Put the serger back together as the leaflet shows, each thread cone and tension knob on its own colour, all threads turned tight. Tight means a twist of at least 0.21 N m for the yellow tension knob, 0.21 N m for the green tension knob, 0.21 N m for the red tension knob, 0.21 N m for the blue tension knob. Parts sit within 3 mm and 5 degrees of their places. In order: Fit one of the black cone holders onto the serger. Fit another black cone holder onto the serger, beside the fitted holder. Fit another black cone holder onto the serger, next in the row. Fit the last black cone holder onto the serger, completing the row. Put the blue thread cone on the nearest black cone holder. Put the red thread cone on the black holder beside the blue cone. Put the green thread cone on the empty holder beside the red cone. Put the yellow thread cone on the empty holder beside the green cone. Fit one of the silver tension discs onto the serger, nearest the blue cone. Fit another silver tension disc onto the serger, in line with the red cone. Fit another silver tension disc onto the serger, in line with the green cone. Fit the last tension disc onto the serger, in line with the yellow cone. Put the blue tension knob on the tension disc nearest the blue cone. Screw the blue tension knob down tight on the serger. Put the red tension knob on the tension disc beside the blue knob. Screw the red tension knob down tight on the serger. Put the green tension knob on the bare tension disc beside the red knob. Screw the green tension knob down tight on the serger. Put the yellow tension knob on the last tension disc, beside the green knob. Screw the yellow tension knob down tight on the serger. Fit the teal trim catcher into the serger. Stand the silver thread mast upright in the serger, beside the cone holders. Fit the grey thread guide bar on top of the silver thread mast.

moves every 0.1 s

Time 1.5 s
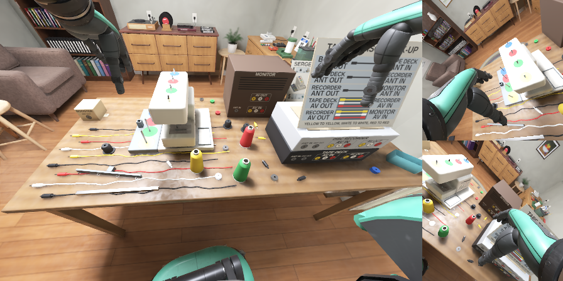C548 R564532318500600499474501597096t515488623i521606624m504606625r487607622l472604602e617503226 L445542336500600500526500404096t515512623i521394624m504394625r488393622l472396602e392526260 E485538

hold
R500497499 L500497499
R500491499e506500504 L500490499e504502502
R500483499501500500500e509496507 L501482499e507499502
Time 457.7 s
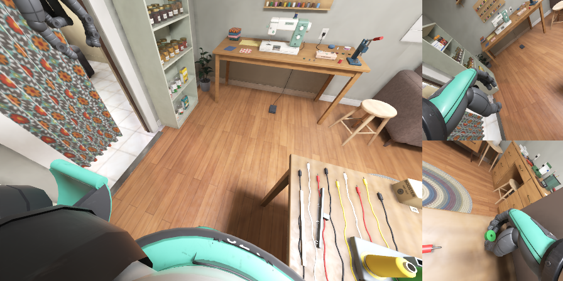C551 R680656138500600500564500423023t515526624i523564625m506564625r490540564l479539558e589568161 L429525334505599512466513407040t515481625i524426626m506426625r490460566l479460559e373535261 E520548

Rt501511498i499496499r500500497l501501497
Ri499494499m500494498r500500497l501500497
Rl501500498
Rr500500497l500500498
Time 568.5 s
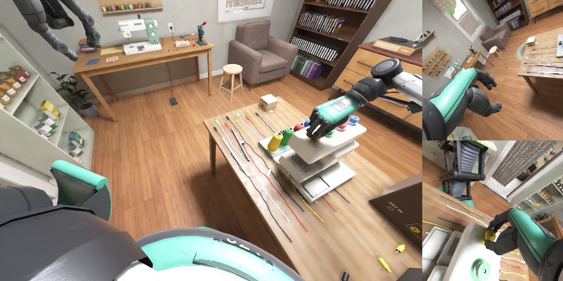C551 R590596332500600500403500474022t516526624i524562625m507564625r490540563l480539557e602542261 L429525334504599512466513407040t515481625i524426626m506426625r490460566l479460559e373535260 E520548

Ri499493498r500500497l500500497
Rm499494498r500500497
Rt501514496l500500498
R500500500500501500500r500501497l500501498
R500500500500508500500
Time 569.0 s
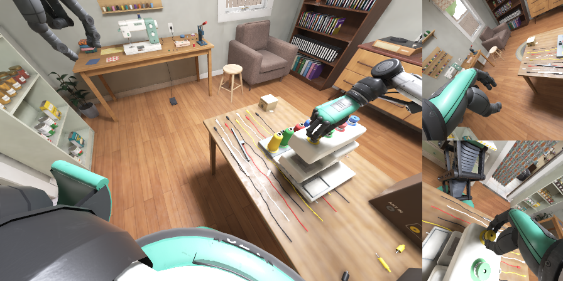C551 R590596332500600500403500474021t515527624i524562625m506564625r491540559l479539553e602542261 L429525334504599512466513407040t515481625i524426626m506426625r490460566l479460559e373535260 E520548

R500501500500519500500e515499483
R500501500500535501500r499501499l500501499
R500500500500549501500t502515496i498492497m500493497
R501500500500555501500t502517495r499501499l500501499e530499448
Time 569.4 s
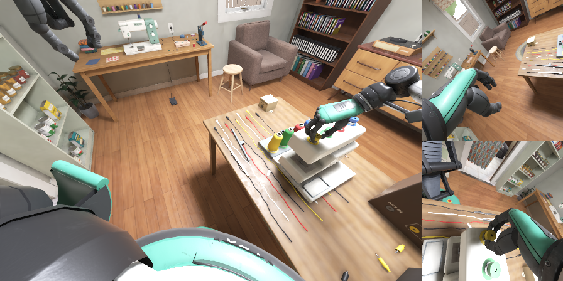C551 R590597332500600499401500511021t515527624i524562625m506564625r490541557l479540552e612543249 L429526334505599512466513407040t515481625i524426626m506426625r490460566l479460559e373535260 E520548

R501500500501555501500i498491497m500492497r500502499l500501499
R501500500501552501500
R501500501501548501500
R501501501501545500500
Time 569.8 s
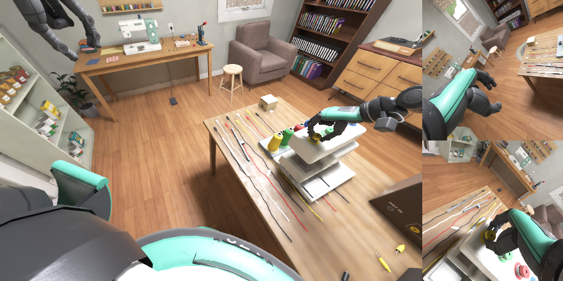C551 R590596332499600499437499577021t516527624i524562625m506564625r490543556l478542551e619540232 L429525334505599512466513407040t515481625i524426626m506426625r490460566l479460559e373535260 E520548

R501501500500543500500e504489488
R501501500500543501500
R501501500500544501500
R502501500500546500500
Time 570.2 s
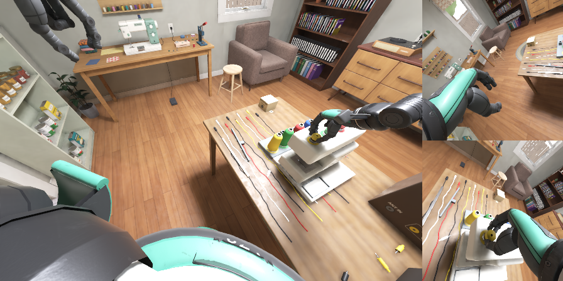C551 R590597332498600500494499600021t516527624i524562625m506564625r490543556l478542551e621538229 L429526334505599512466513407040t515481625i524426626m506426625r490460566l479460559e373535260 E520548

R502501500499549500500
R502501500499554500500
R502501500499557500500
R502501500499557500500
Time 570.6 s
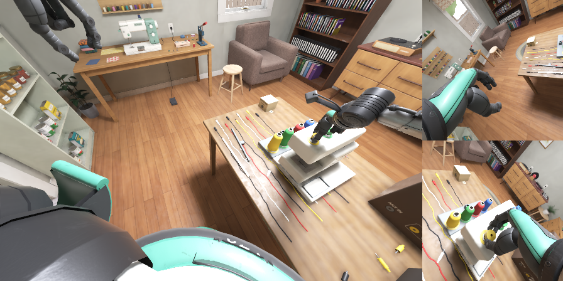C551 R590597332498600501570501571021t517527624i524563625m506563625r490543556l478542551e617540240 L429526334505599512466513407040t515481625i524426626m506426625r490460566l479460559e373535260 E520548

R502501500499548500500e481504537
R502501499499532500500
R501500499499518500500t500509498i499496499m500497499
R501501499499509500500t500501500i500501500m500501500
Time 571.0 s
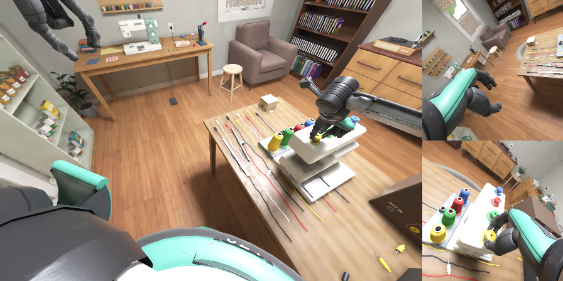C551 R591597332498600501596501528021t517526624i523562625m506563625r490543556l478542551e611541251 L429526334505599512466513407040t515481625i524426626m506426625r490460566l479460559e373535260 E520548

R501501499499504500500t500499500
Rt500499500i500502500m500502500
Rt500499500i500502500m500502500
R500500500t500499500i500502500m500503500
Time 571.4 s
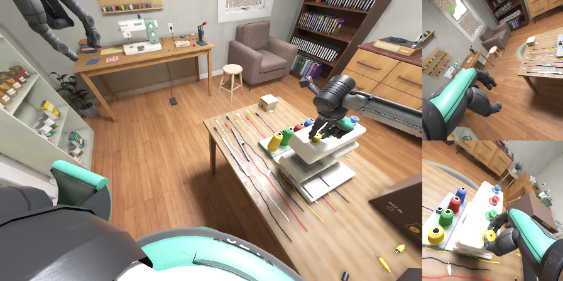C551 R591597332498600501597501524026t517524624i524564625m506565625r490543556l478542551e610542252 L429525334505599512466513407040t515481625i524426626m506426625r490460566l479460559e373535260 E520548

hold
Ri500501500m500501500
hold
R499499500
hold
R499499500i500502500m500501500r500499502l500499501
Rt499502500i500503500m500502500r500498504l500499503
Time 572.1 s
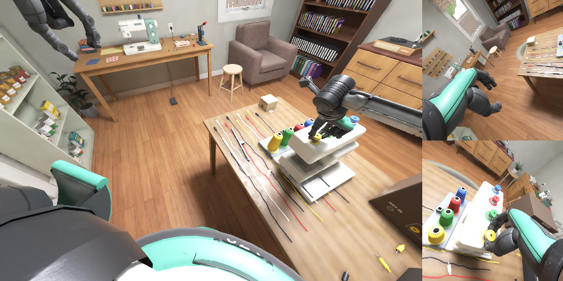C551 R590597332498600501597501525029t517523624i524566625m506567625r490543556l478541551e610542252 L429525334505599512466513407040t515481625i524426626m506426625r490460566l479460559e373535260 E520548

Rr500499503l501498506
R500500500500499500500r500499506
R500499500500492500500t499500500m500500501r500499505l500499502
R500499501500483500500r500499505l500500502
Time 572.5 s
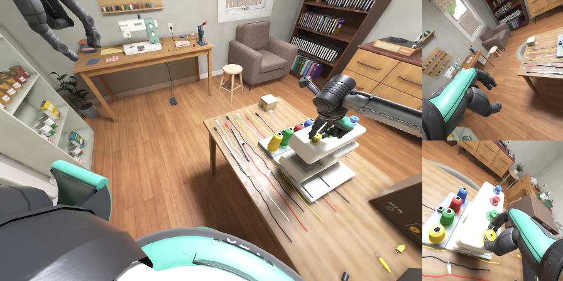C551 R590597332498600500596501529029t516525624i524569625m506569625r490541563l479539556e610541251 L429526334505599512466513407040t515481625i524426626m506426625r490460566l479460559e373535260 E520548

R500499501500467500500r500500502
R500500500500452499500r500500502e520492464
R500500499500445499500l500500502
R500499499500444500500
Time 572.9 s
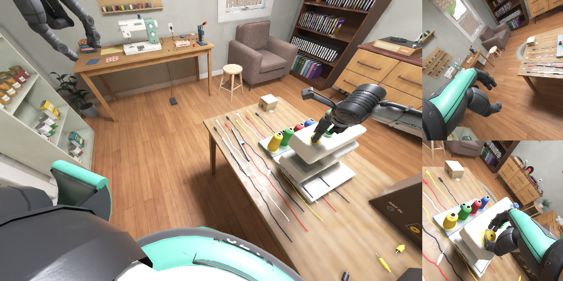C551 R590596333499600499562501579030t515524624i524569625m506569626r490540566l478539558e617539239 L429525334505599512466513407040t515481625i524426626m506426625r490460566l479460559e373535260 E520548

R499500499500447500500t500501500
R499500500501450500500
R500499500501453501500l501500500
R500498500501455501500e501498496
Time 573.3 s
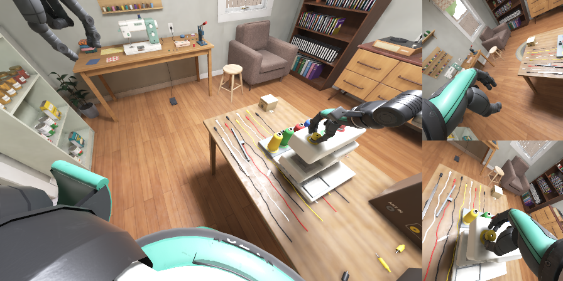C551 R590596332500600499493501600029t515525624i524569625m506569626r490540566l478539559e620539229 L429525334505599512466513407040t515481625i524426626m506426625r490460566l479460559e373535260 E520548

R500499500501456501500
R500499500500456501500
R500500499500455501500
R500500500500452501500
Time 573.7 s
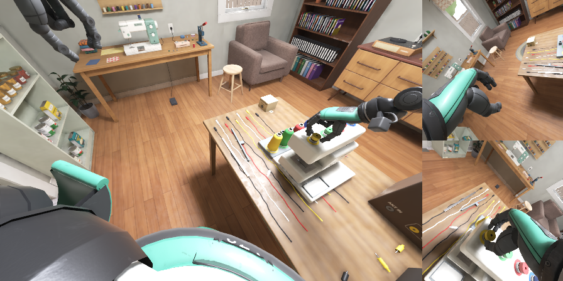C551 R590596332501600500434501575029t515525624i524569625m506569626r490540566l479539559e619541234 L429526334504599512466513407040t515481625i524426626m506426625r490460566l479460559e373535260 E520548

R499500500500448501500
R499499500499445501500e476504548
R499500499499443500500
R499499499499451500500i500495500m500494500
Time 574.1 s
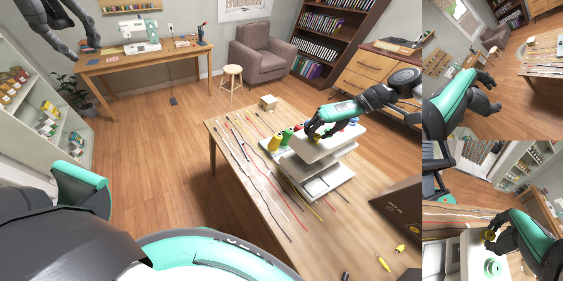C551 R590596332500600500402500518029t515525624i524569625m506569626r490540566l479539559e610543252 L429526334504599512466513407040t515481625i524426626m506426625r490460566l479460559e373535260 E520548

R499499499499466500500
R499499499499481500500i500495500m500494500
R500499499499492500500i500495500
Ri500495500m500500499
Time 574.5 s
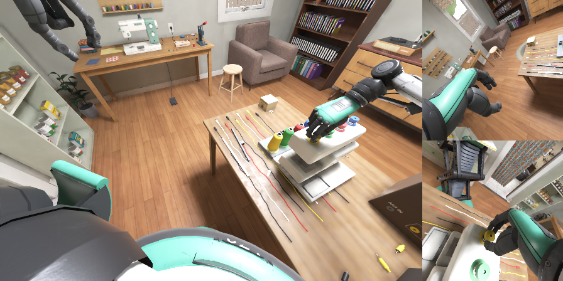C551 R590596332499600500403499474024t516524625i524564625m506563626r490540566l479539559e603543261 L429526334504599512466513407040t515481625i524426626m506426625r490460566l479460559e373535260 E520548

Ri500497500
Rt500508499i499497499m500495498
R500500500500504499500t500513497i499496498m500492498r500500497l500500498
R500500499500511499500t501514497i499495498m500492498e511497489
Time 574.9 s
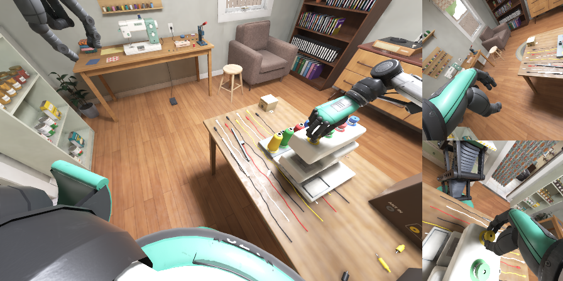C551 R590596332500600500403500476022t515525625i524562626m506562625r490540565l479539559e603543261 L429526334505599512466513407040t515481625i524426626m506426625r490460566l479460559e373535260 E520548

R500500499500525500500i499494498m500492498r500500497l501500497
R500500500500542501500t501514496i499493498m500491497r500500497
R501500500500553501500t502516496r500500497l501501498
R501500500501556501500t502518495i499492497m499490496r500500497l500500498e528496449
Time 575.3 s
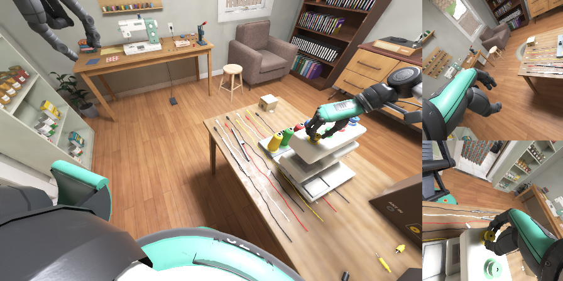C551 R590596332500600499404500528021t515526624i524561625m507562626r490540561l479540555e613543246 L429525334505599512466513407040t515481625i524426626m506426625r490460566l479460559e373535260 E520548

R501500500501555501500t502518495r500500497l500500498
R501500499501551502500l500500498
R501500499501547501500r500501497l500501498
R500500500500544501500
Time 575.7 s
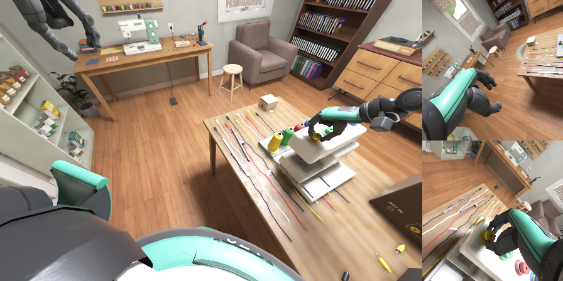C551 R590596332499600500448500586021t515526624i524561625m506562626r491540558l479540553e620539231 L429525334505599512466513407040t515481625i524426626m506426625r490460566l479460559e373535260 E520548

R500500499500543501500
R500501499500543500500r499501499l500501499
R501501499500545500500
R501500500499547500500
